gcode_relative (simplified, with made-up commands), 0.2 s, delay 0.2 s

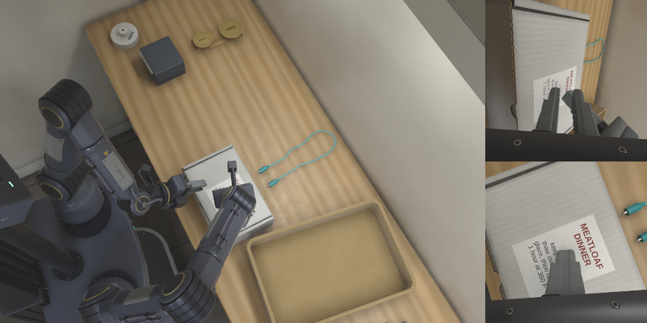R 485 12 111, 7 43 -90, 99 -17 0, 0. L 405 48 150, 81 8 -58, 58 5 81, 14. Base. Camera 305 -428 1571, 16 33 -93, 92 -38 2

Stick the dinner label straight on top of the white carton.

T1 G91 G1 X-1.2 Y0.3 Z-5.6
T2 G91 G1 X5.5 Y31.9 Z12.2 A-0.6 B3.9 C-0.4 S14.1
